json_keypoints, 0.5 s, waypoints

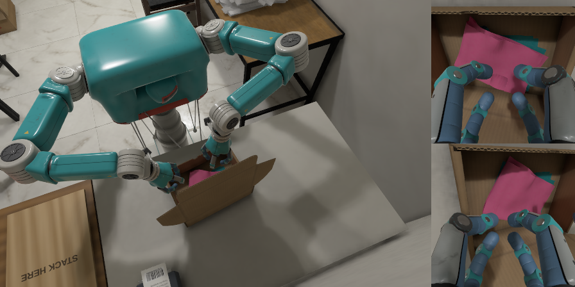R 466 -52 136, 3 41 -91, 61 72 34, 20, tips 0 -17 123, 16 0 123, 0 17 123, -16 0 123. L 446 99 132, 10 -21 -97, -75 63 -22, 36, tips 0 25 123, 25 0 123, 0 -25 123, -24 0 123. Base. Camera 811 -25 944, -46 16 -88, 39 92 -3
{"right": {"points": [462.1, -100.9, 245.8, 453.9, -66.1, 129.6, 478.1, -37.5, 143.3], "thumb": [0.0, -16.6, 123.0], "index": [16.4, 0.0, 123.2], "middle": [0.0, 16.8, 123.2], "ring": [-16.0, 0.0, 122.8]}, "left": {"points": [433.6, 124.4, 248.9, 425.0, 116.6, 126.2, 467.0, 81.3, 138.4], "thumb": [0.0, 25.1, 123.3], "index": [24.6, 0.0, 123.3], "middle": [0.0, -24.6, 123.4], "ring": [-24.4, 0.0, 123.1]}, "base": [0.0, 0.0, 0.000]}

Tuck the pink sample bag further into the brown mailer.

{"right": {"points": [461.9, -92.3, 244.3, 453.0, -56.8, 128.3, 477.6, -28.1, 142.2], "thumb": [0.0, -16.7, 123.0], "index": [16.7, 0.0, 123.3], "middle": [0.0, 16.9, 122.8], "ring": [-16.3, 0.0, 123.0]}, "left": {"points": [438.0, 130.7, 248.8, 430.7, 125.0, 125.8, 473.1, 89.5, 138.0], "thumb": [0.0, 24.9, 123.3], "index": [24.5, 0.0, 123.5], "middle": [0.0, -24.9, 123.5], "ring": [-24.3, 0.0, 122.3]}}
